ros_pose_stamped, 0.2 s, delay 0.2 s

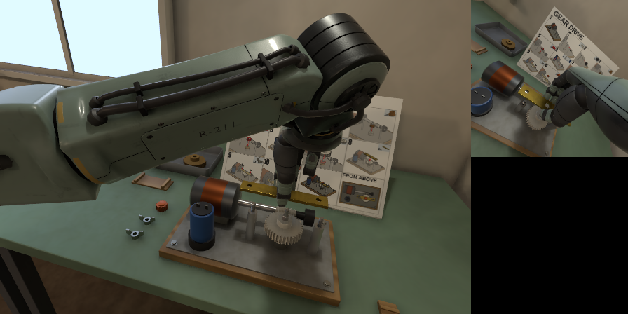R 369 -611 148, 0 1 -100, 97 -26 0, 23, tips 20 35 148, 31 77 150, 8 77 149, -14 52 68. Camera -3 -504 410, 88 -4 -47, -1 -100 7
pose: {position: {x: 0.3691, y: -0.6108, z: 0.1479}, orientation: {x: -0.792, y: -0.610, z: -0.004, w: 0.003}}
gripper: {position: 0.0228}
thumb: {thumb_x: 0.0197, thumb_y: 0.0354, thumb_z: 0.1482}
index: {index_x: 0.0306, index_y: 0.0774, index_z: 0.1498}
middle: {middle_x: 0.0076, middle_y: 0.0772, middle_z: 0.1492}
ring: {ring_x: -0.0142, ring_y: 0.0518, ring_z: 0.0677}

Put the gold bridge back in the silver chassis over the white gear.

pose: {position: {x: 0.3616, y: -0.6207, z: 0.1281}, orientation: {x: -0.795, y: -0.607, z: 0.002, w: 0.001}}
gripper: {position: 0.0078}
thumb: {thumb_x: 0.0197, thumb_y: 0.0514, thumb_z: 0.1442}
index: {index_x: 0.0296, index_y: 0.0688, index_z: 0.1476}
middle: {middle_x: 0.0076, middle_y: 0.0702, middle_z: 0.1472}
ring: {ring_x: -0.0143, ring_y: 0.0519, ring_z: 0.0677}
